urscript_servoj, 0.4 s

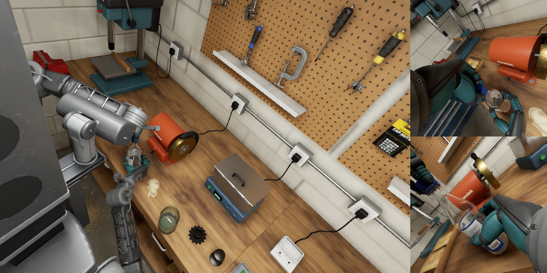R joints 12 2 -55 116 -36 -55 123, 472 154 88, 49 84 -22, 87 -50 0, 57, tips 15 10 124, 21 82 125, 4 83 125, -13 82 121. L joints 128 37 -106 116 88 -103 118, 472 154 233, -1 0 -100, -69 -73 1, 22, tips 15 -26 124, 24 -63 126, 6 -64 125, -10 -40 62. Torso joints 629. Base. Camera -29 -335 1002, 67 26 -70, 56 -79 24
servoj([0.2049, 0.0429, -0.9610, 2.0223, -0.6236, -0.9569, 2.1551]) # right
rq_move(104) # right
set_thumb([0.015, 0.010, 0.124]) # right
set_index([0.021, 0.082, 0.125]) # right
set_middle([0.004, 0.083, 0.125]) # right
set_ring([-0.013, 0.082, 0.121]) # right
servoj([2.2290, 0.6376, -1.8476, 2.0170, 1.5443, -1.8000, 2.0549]) # left
rq_move(196) # left
set_thumb([0.015, -0.026, 0.124]) # left
set_index([0.024, -0.063, 0.126]) # left
set_middle([0.006, -0.064, 0.125]) # left
set_ring([-0.010, -0.040, 0.062]) # left
set_torso([0.629])
set_base([0.000, 0.000, 0.0000])

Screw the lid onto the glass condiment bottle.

servoj([0.2027, 0.0446, -0.9600, 2.0224, -0.6237, -0.9538, 2.1586]) # right
rq_move(143) # right
set_thumb([0.016, 0.050, 0.114]) # right
set_index([0.020, 0.059, 0.121]) # right
set_middle([0.004, 0.069, 0.122]) # right
set_ring([-0.012, 0.077, 0.121]) # right
servoj([2.1926, 0.9001, -1.7907, 2.1679, 1.4319, -1.4229, 1.3377]) # left
rq_move(235) # left
set_thumb([0.018, -0.058, 0.112]) # left
set_index([0.021, -0.044, 0.119]) # left
set_middle([0.006, -0.049, 0.119]) # left
set_ring([-0.010, -0.041, 0.057]) # left
set_torso([0.630])
